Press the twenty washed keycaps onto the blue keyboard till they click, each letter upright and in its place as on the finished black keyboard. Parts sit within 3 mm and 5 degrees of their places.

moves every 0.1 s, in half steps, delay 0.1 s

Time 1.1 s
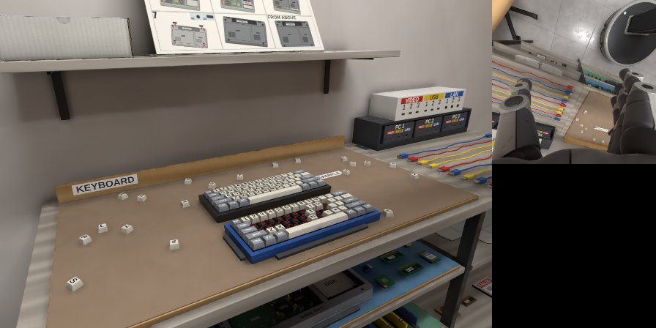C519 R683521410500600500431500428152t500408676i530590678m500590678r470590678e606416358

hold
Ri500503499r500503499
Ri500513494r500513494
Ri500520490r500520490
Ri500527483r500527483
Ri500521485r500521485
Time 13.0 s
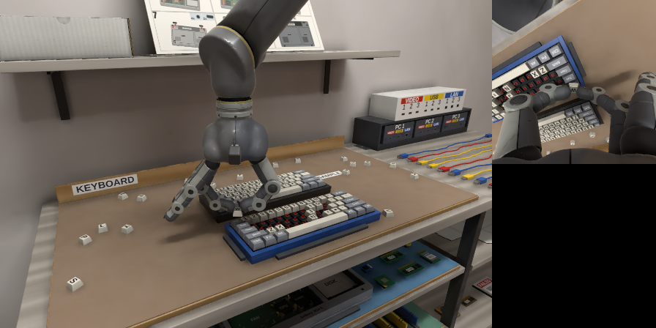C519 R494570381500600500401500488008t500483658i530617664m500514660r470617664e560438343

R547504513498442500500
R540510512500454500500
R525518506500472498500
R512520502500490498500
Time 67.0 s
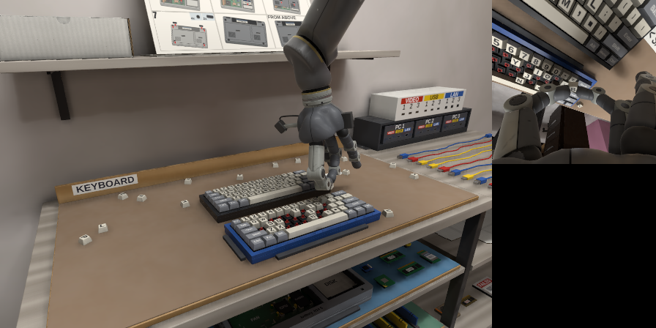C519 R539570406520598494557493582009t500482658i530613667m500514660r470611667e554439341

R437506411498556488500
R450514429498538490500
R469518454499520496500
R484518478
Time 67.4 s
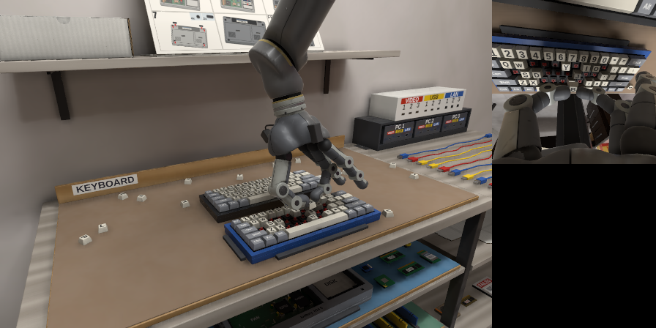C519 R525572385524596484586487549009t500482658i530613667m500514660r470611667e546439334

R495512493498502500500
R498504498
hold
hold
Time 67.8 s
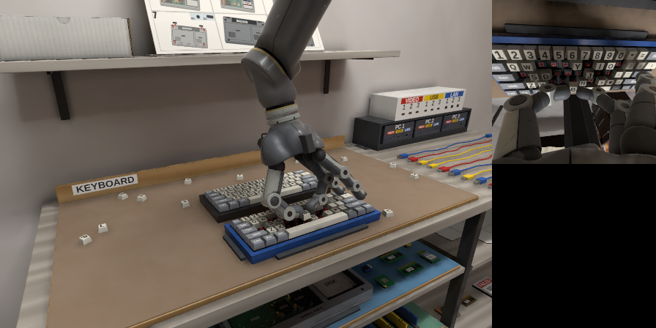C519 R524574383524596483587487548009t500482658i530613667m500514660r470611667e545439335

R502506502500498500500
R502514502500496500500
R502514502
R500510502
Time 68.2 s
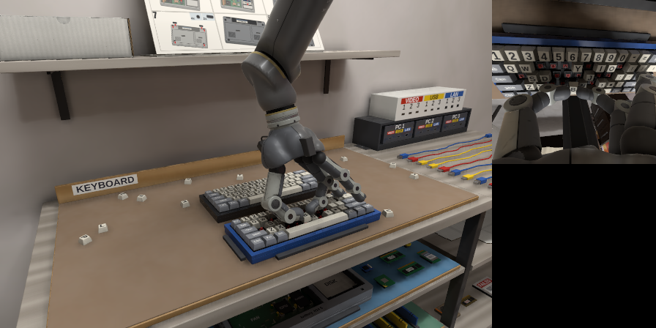C519 R524576384524596483586487549009t500482658i530613667m500514660r470611667e544440335

R500504500
R500502500t500502499i500499500m500497499
Rt500501500m500499500
Rt500499500i500501500m500501500
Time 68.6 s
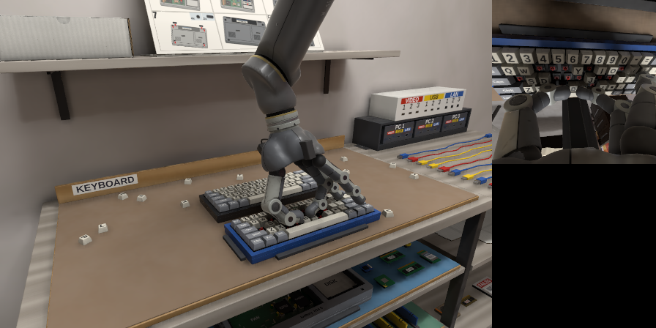C519 R524577384524596484586487549008t500482658i530612667m500513660r470611667e544440336

Rt500497500m500503500
hold
Rt500499500i500504497m500503500r500506496
Rt500497500i500505496m500504500r500508495
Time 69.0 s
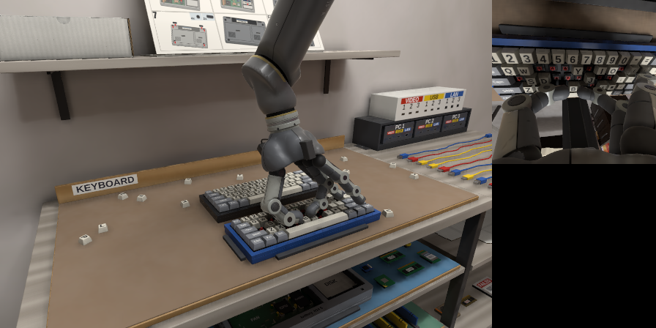C519 R524577384524596484586487549013t500480658i530614666m500516660r470613666e544440336

R500496500t500489501i500505496m500512500r500509493
R500492500502500502500t500486500i500505496m500515500r500507494
R502492500507500507500t500489500i500505496
R502494498514500512500i500505496m500506500r500504497
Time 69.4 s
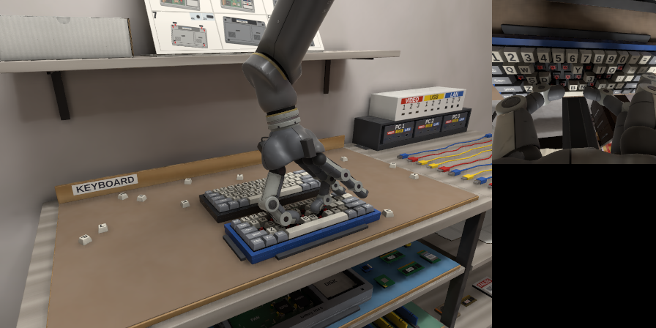C519 R524576384522597486586488549038t500469658i530620661m500530660r470622659e546439334

R502494498521500515500i500505496
R502494498523500517500
R502494498519500515500
R502496500514500510500i500502498
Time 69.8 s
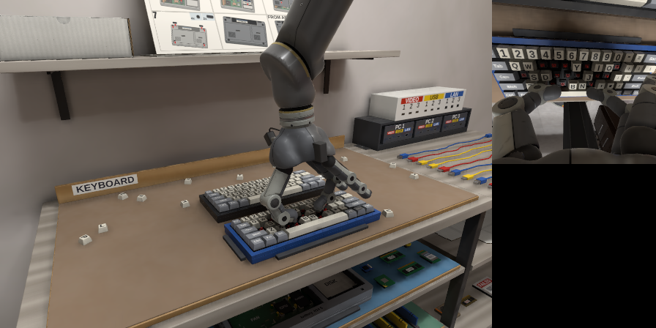C519 R524574384510599501587491548042t500466658i530623659m500532660r470625657e552433326

R500498500507500505500
hold
Ri500503497
hold
R502498502t500497500m500504501
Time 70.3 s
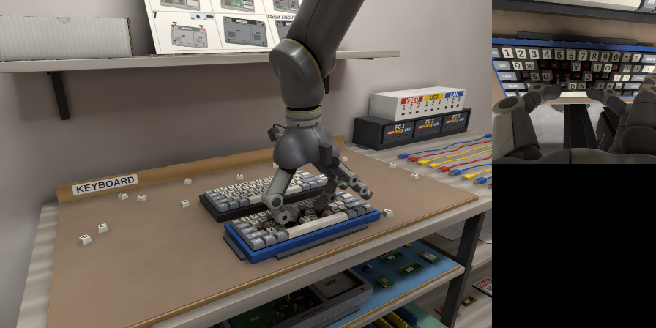C519 R524574384508600504588491547043t500466658i530623659m500532660r470625657e554432325

R513490508502500498500t500494507m500512514
R528482514t500488516m500513516
R537480518501500496500
R538480520503500493500
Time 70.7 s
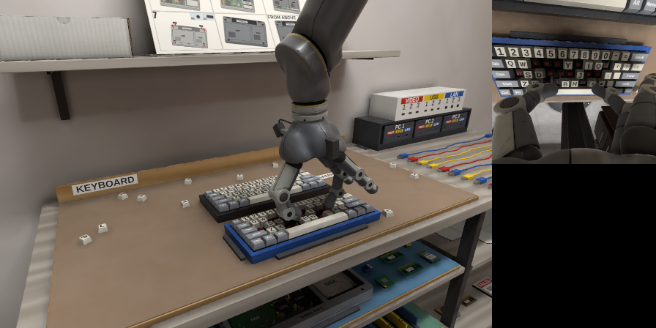C519 R528572386509599505588490547064t500457669i530622659m500545674r470625657e555431324

R529486516t500497503
R520492511502500498500
R511498506t500502499
Rt500501499
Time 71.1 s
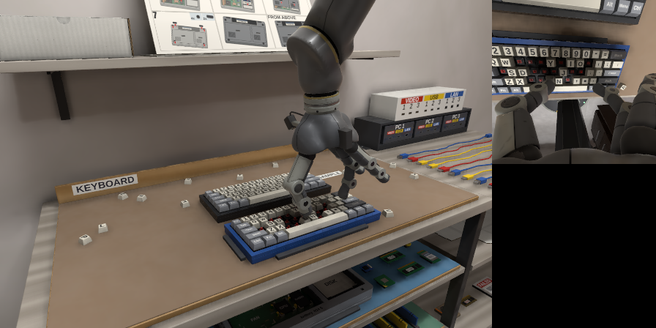C519 R534569389512599506587487547070t500452675i530622659m500546676r470625657e558430323

R500506500
R500512500
R500522500
R500530500t500499500
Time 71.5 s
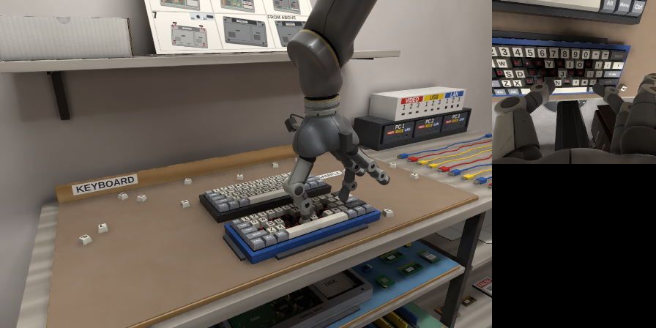C519 R534571389511599506587487547068t500454673i530622659m500546676r470625657e557431324

R502536500t500498501
R504540501t500496502
R507538503503502491500
R507536503t500493504
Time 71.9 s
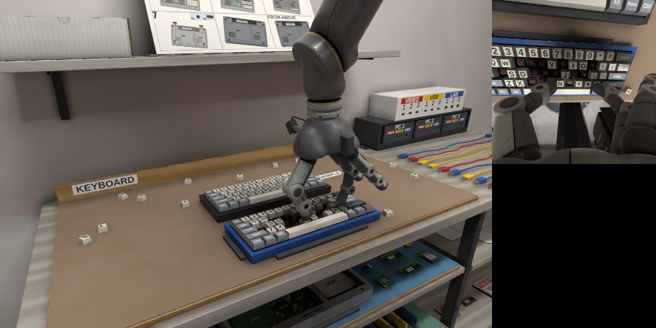C519 R533572389507600505588491548066t500456672i530622659m500546676r470625657e558431326

Rt500492505
hold
R504530501t500491505
R504502501t500490505
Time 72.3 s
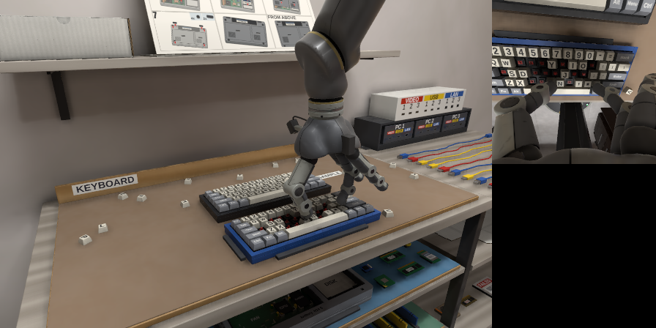C519 R534572389506600504588492548066t500456673i530622659m500546676r470625657e558431326

R504474501t500497499i500502498m500496494
R500470500t500507489m500488484
R498480498t500512484m500488486
R486494500t500512486m500490491
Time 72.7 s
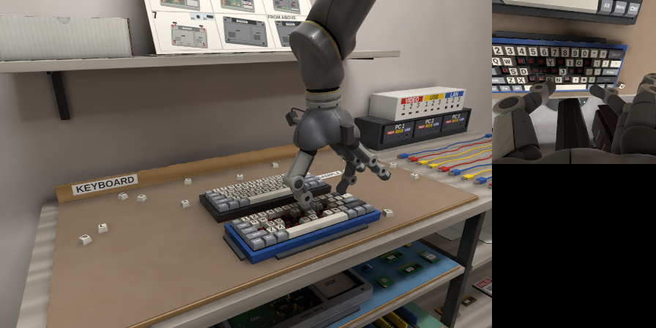C519 R534567389511599506587487547051t500459667i530622660m500534663r470625657e559430322

R466498501t500508491m500491497
R435502498502500502500m500489499e478508514
R407506498503500504500t500503499m500493500e468514517
R389510501503500506500t500503501m500495500
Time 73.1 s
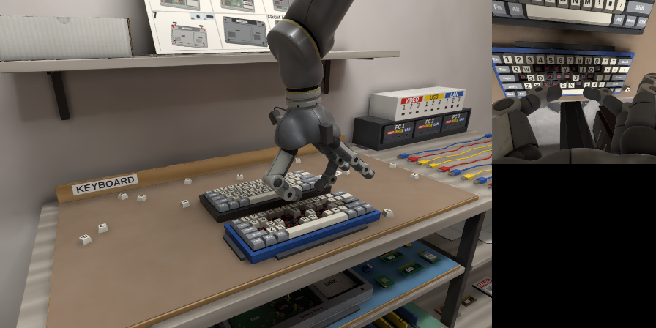C519 R520567389511599507588487546031t500468656i530621660m500523660r470625657e554432324

R378512499503500508500t500505502m500496500
R376512497505502507500t500506501
R376512499505502507500t500505500
R376512499503500508500t500505500
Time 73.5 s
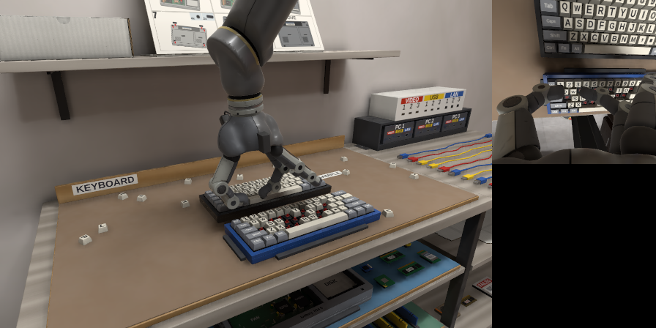C519 R493570389507599510589489545023t500474658i530621660m500519660r470625657e541438327

R378512499503500508500t500504500
R378512499505500507500t500500499m500499500
R376514499505500509500t500501499i500501499m500497499r500498502
R376514499504502510500t500502500i500503497m500500499r500500499
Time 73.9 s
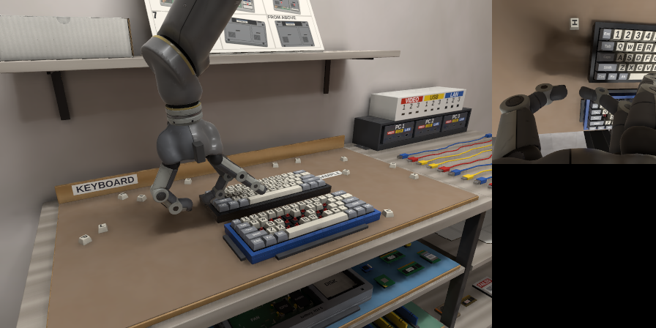C519 R465573388502599513589492545019t500476658i530621660m500518660r470624657e526447329

R378514499504502510500t500502500i500502498m500498499r500499501
R379514501505500507500t500502500i500505496m500501500r500502498
R381514500505500507500m500501501
R395514500503500508500r500503497
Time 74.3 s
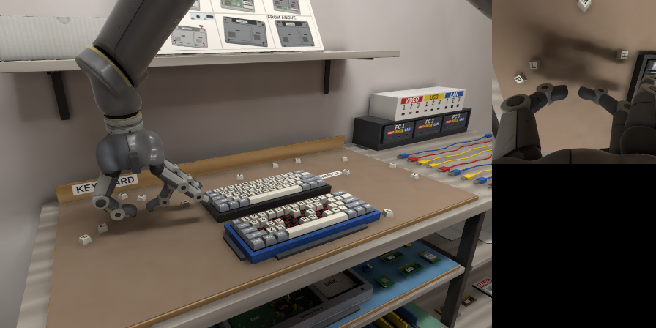C519 R437576388498599516590495544017t500478658i530623658m500518659r470623659e512461329

R415510501503500506500
R443506501r500503497
R468506501501500504500e489522510
R486502502
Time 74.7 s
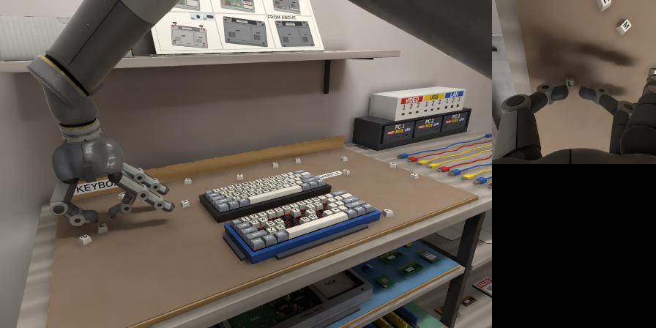C519 R424578387496599517590496543017t500478658i530625657m500518660r470622659e505470330

hold
hold
hold
hold
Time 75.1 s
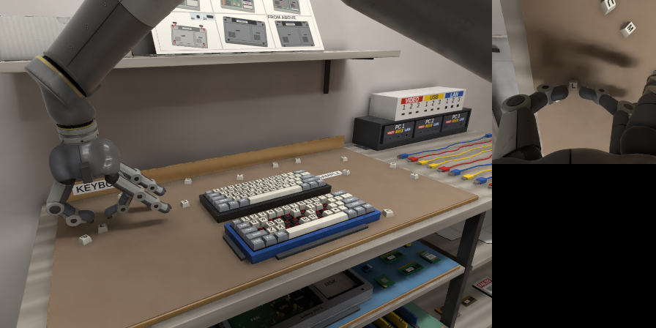C519 R423578387495598517590497543017t500478658i530625657m500518660r470622659e505471331

hold
R500500502
hold
hold
hold
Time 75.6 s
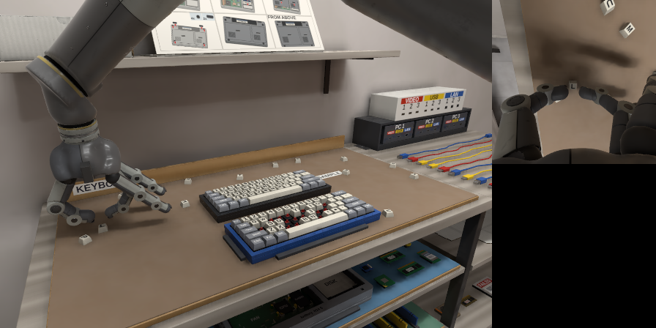C519 R423578388495598517590498543017t500478658i530625657m500518660r470622659e505471331

R500508502
R500516502
R500520502
R502518500t500504500m500496500r500502498
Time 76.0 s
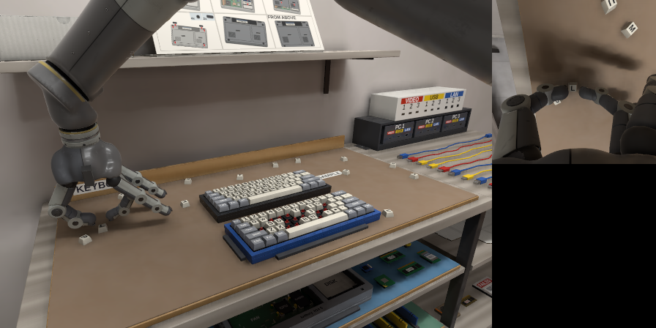C519 R423581388495598517590498543017t500478658i530625657m500518660r470622659e505473331

R502512500t500505500m500495500
R500506500t500505500m500495500
Rt500504500m500495500r500503497
Rt500501500m500498500
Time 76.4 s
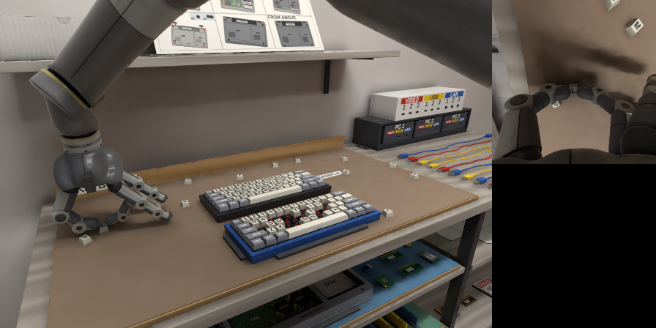C519 R423582388495598517590498543009t500483658i530625657m500514660r470621660e504473332

R500502500t500500499i500497502m500497498r500502498
R502500500i500494505r500499500
R510490500i500493506r500499501
R523476503t500502499i500493505m500496499r500499501
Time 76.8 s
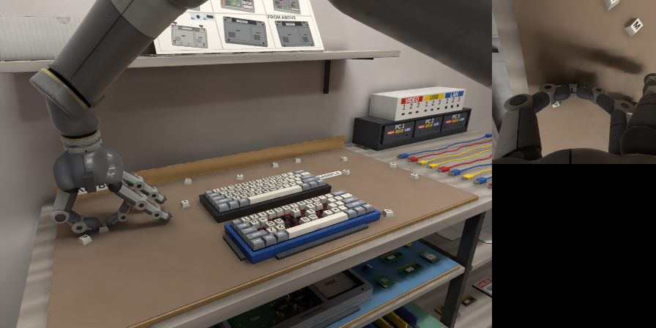C519 R423582388495598516590498543008t500482658i530621660m500514660r470618663e504473332

R556466506i500492506m500497499
R590466506500498500500
R614470506
R625476507500498498500i500497502r500499501
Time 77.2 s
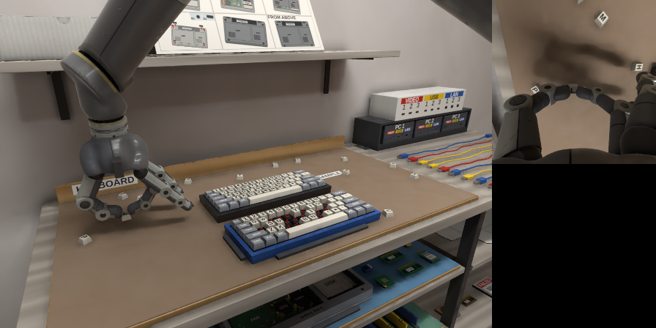C519 R442575390494598517590498544008t500482658i530612666m500513660r470618663e517457330

R629484508500498498500
R629488508500498498500
R629490508
R629492508500498498500
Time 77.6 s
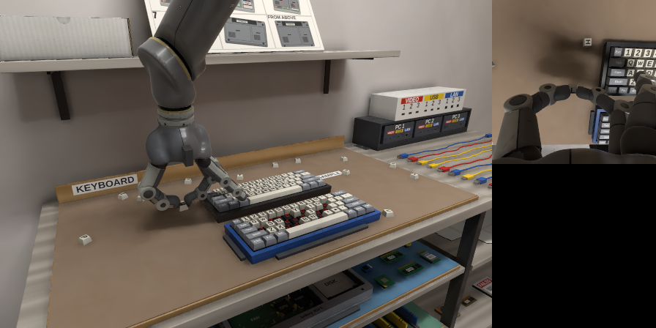C519 R471571392494598517589498546008t500482658i530611668m500513660r470617664e533443328

R629496508
R631496508e573464499
R629498508
R629500508
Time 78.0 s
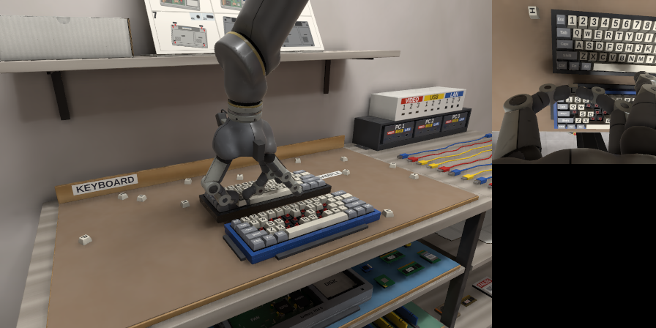C519 R496571393494598517589498546008t500482658i530611668m500513660r470617664e546436327

R629504506498500498500
R625504507
R608506507
R588510507
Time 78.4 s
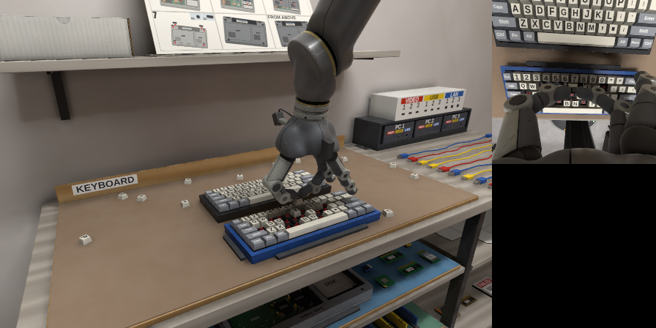C519 R527572395493598517588498547008t500482658i530611668m500513660r470617664e562430325

R559512505
R533510503
R514506500
hold
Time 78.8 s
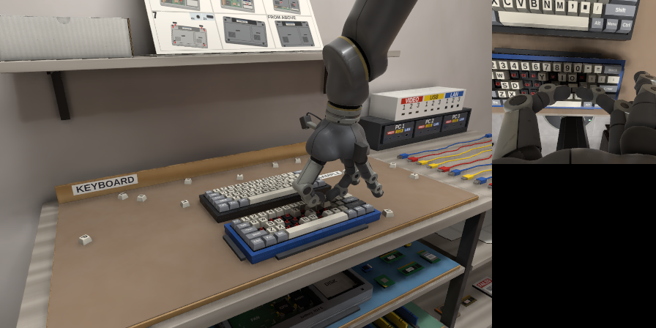C519 R536574396494598516588498547008t500482658i530611668m500513660r470617664e565430326

hold
hold
R500506502500502500500
R503510504
R502510502500502500500
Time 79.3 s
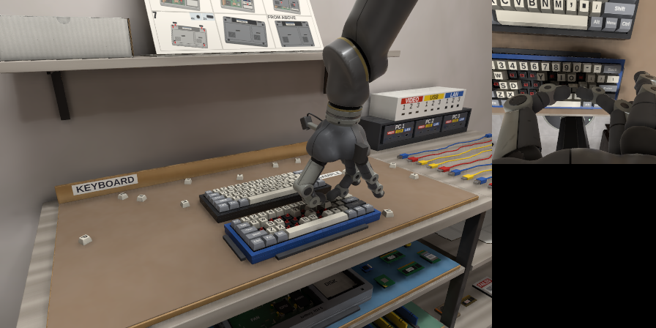C519 R536574396494598517589497546008t500482658i530611668m500513660r470617664e564430327

R500508500
R500506500
R500504500t500502499m500498499
Rt500501500m500499500
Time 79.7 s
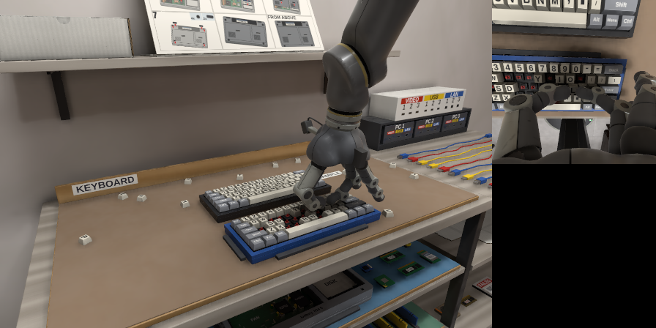C519 R536576396494598517589497545008t500482658i530611668m500513660r470617664e563431328

Rt500499500m500501500
Rt500497500m500502500
Rm500503500
Rt500499500i500507495m500503500r500504497
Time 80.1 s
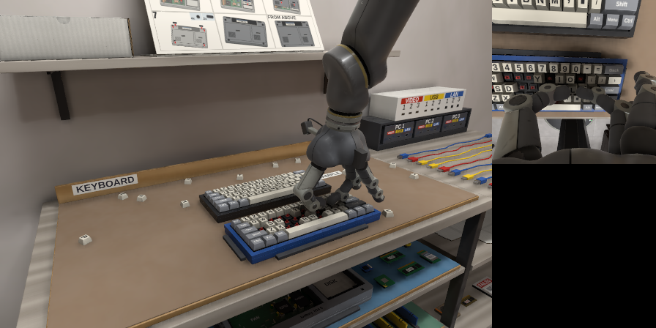C519 R536576396494598517589497545010t500481658i530611668m500514660r470617664e563431328

Rt500498500i500510493m500504500r500506495
R500496500t500490500i500511492m500512500
R500492500t500486502i500507494m500515500r500505496
R500492500489498496500i500504497r500503497
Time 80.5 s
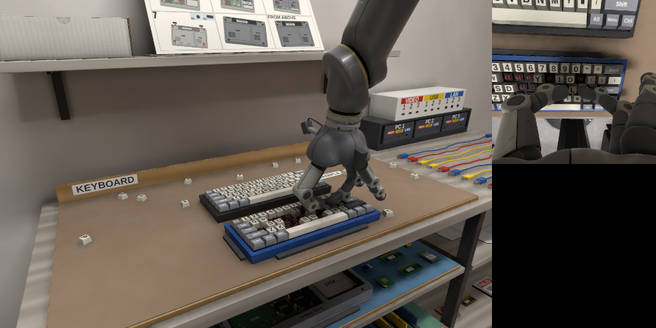C519 R536576396494598517589497545019t500477658i530620661m500520661r470621660e563430328

R500492502479498493500t500493501i500502498
R500496502477498494500i500505496r500503497
R500496502481498495500t500499499r500504496
R500498500489500496500t500500499i500502498
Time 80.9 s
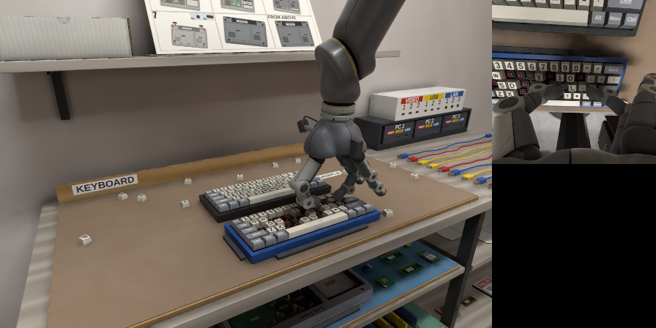C519 R537574396499600503588500547042t500466659i530624658m500532661r470621660e562433333

Rr500505496
hold
Rr500503497
R502498502t500497500m500503500
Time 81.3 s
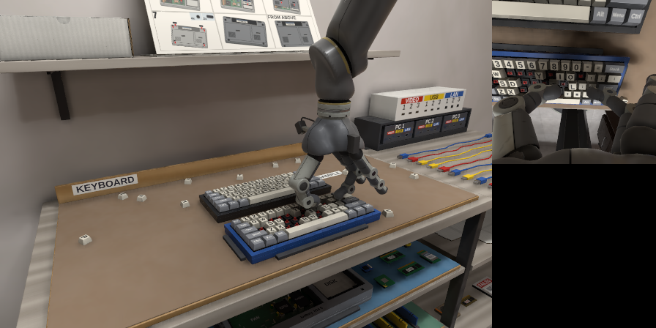C519 R537574396500600500588500547042t500466658i530624657m500532661r470625657e561433333

R513490508503500495500t500494507m500512513
R526480514507500491500t500487516m500512516
R533478517506500487500t500490514
R537480518506500487500m500503505
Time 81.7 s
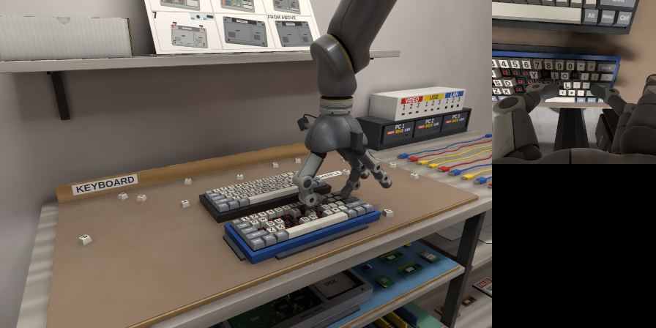C519 R541571398505600503588494547064t500457669i530624657m500544674r470625656e562432331

R531486515506500489500t500496503
R520492509505500491500t500499500
R509498505t500502499
Rt500501500
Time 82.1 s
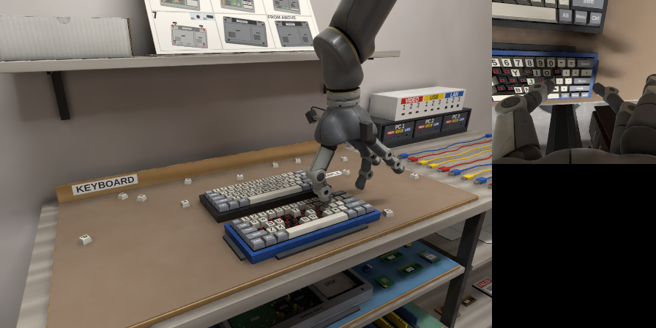C519 R546569401512599507588486546071t500452675i530624657m500546677r470625656e561432330

R502506502
R500512500
R500522500
R500530500
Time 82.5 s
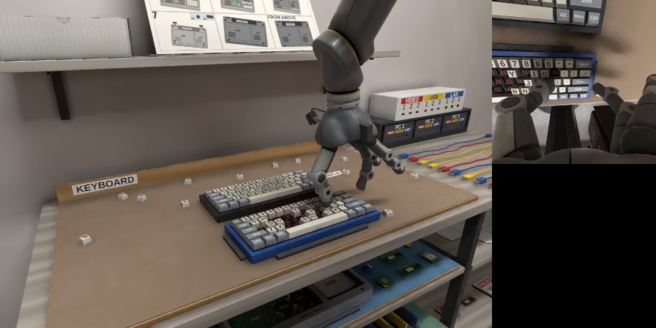C519 R547570402512599507588486546070t500453675i530624657m500546677r470625656e561432331

R502536500t500499500
R502540500t500497501
R504540501t500495502
hold
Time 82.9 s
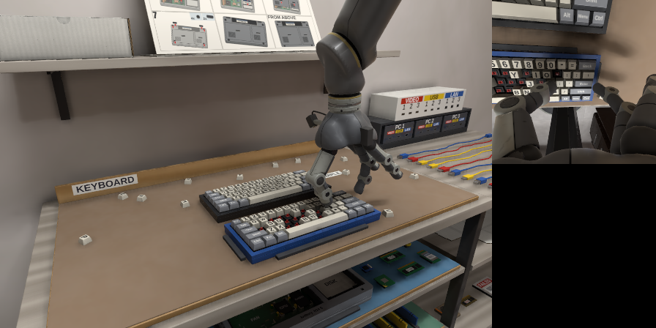C519 R546572401508600505588490547066t500457672i530624657m500546677r470625656e561432333

R506536501t500492504
Rt500492504
R506530501t500491505
R504500501t500490505
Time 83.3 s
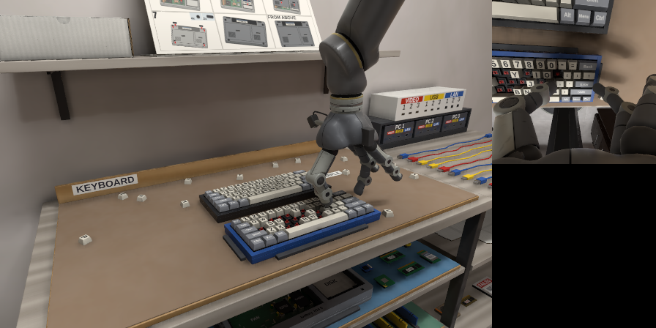C519 R546572401506600505588492547066t500456672i530624657m500546677r470625656e562433333

R504472499t500497499m500496494
R500468498t500508489m500488483
R500478500t500513483m500489485
R512494510501494496500t500512486m500490490
